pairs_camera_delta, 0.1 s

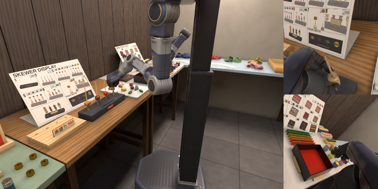R 256 -364 1481, -8 74 67, -25 -67 70, 96, tips 15 -12 123, 21 106 124, 4 106 125, -13 107 122, -28 104 102. L -193 -58 1141, -14 68 71, 95 -10 29, 10, tips 16 -29 124, 16 -63 126, 7 -45 62, -10 -43 56, -22 -42 51. Base. Camera 497, -1 -92 -39

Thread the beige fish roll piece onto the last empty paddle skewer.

R: position x=+0 y=+0 z=+0 rotation rx=+0.1 ry=+0.0 rz=+0.0 thumb thumb_x=+0 thumb_y=+0 thumb_z=+0 | L: position x=+0 y=+3 z=+2 grip=-3 thumb thumb_x=+0 thumb_y=+0 thumb_z=+0 index index_x=+0 index_y=+0 index_z=+0 middle middle_x=+0 middle_y=+0 middle_z=+0 ring ring_x=+0 ring_y=+1 ring_z=+0 little little_x=+0 little_y=+0 little_z=+0 | base forward=+0 left=+0 turn_left=+0.0
